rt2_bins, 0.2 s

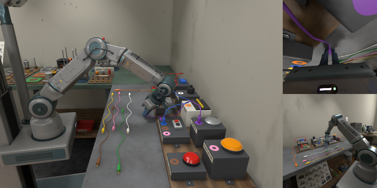R 559 -43 16, -33 47 -82, -82 -58 0, 11. Camera 366 -942 495, 17 91 -37, 98 -19 0

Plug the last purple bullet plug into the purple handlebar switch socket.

0 128 128 131 126 127 129 255
